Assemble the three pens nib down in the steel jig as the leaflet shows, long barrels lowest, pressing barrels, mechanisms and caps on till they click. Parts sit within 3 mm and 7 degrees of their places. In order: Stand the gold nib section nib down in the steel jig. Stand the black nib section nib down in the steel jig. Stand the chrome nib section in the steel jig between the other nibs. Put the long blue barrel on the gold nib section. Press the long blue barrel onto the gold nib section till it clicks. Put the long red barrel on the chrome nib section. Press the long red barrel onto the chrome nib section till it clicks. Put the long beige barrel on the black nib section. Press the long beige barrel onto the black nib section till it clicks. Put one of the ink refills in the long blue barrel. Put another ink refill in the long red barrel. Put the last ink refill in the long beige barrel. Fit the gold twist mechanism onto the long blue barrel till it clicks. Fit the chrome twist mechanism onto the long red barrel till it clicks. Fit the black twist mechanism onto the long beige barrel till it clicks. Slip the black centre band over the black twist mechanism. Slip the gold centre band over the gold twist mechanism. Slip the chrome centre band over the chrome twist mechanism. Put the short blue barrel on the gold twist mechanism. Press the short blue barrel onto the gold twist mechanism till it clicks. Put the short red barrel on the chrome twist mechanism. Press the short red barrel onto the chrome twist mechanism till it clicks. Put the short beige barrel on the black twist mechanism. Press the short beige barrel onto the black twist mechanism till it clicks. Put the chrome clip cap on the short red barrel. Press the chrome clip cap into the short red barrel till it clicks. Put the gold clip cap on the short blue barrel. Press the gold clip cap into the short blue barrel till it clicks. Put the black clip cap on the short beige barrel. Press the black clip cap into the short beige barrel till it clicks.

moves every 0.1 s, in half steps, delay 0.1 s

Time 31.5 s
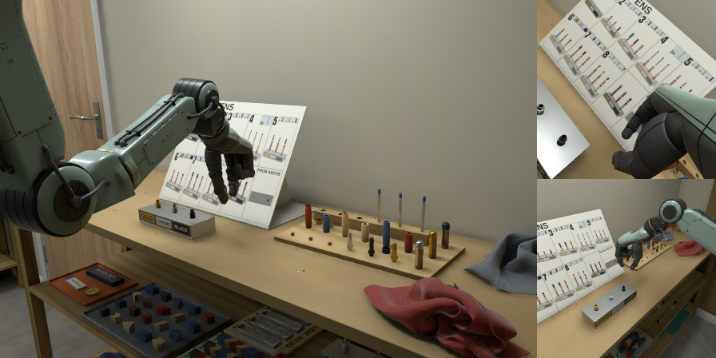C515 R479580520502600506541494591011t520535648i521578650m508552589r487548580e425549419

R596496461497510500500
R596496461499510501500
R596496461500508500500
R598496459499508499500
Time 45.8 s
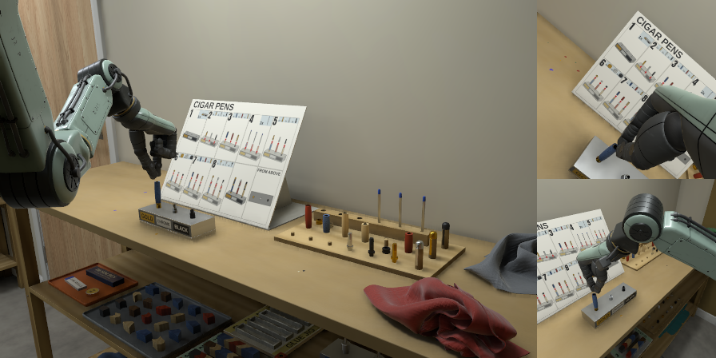C515 R430571546503600504561495579000t519548649i522561650m508554577r486551568e412545436

Rm500500501r500500501
hold
hold
Rt501507498i501495498m500500499r500500499
Rt501503499i501499499m500499501r500499501
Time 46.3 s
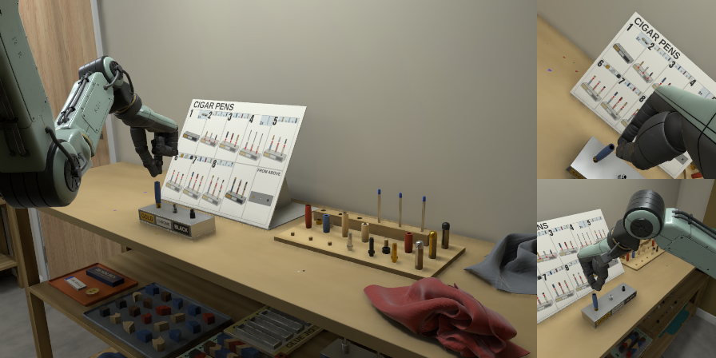C515 R430570546503600504561495579000t519548649i522561650m508554578r486551569e413545436

Rt501502499i501500500m500499504r500499504
Rt500502499i500502500m500499507r500498506
Rt500503499m500500507r500499506
Rt500504499i499501500m500500505r500499504
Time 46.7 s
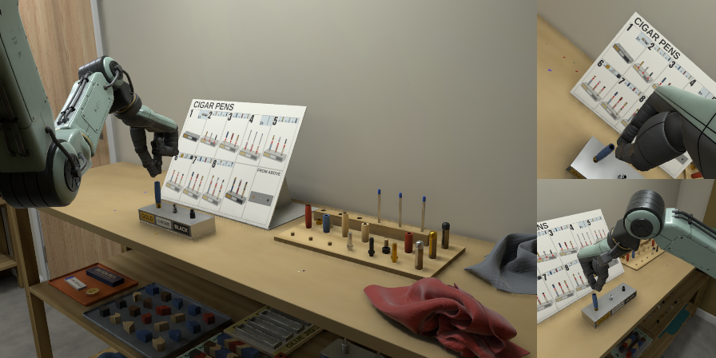C515 R430570546503600504561495579000t519546649i523561650m508552583r487549574e413545436

Ri500501500
Rr500500501
Rm500500501r500500501
hold
R499502501i500502500
R496510504t500503499
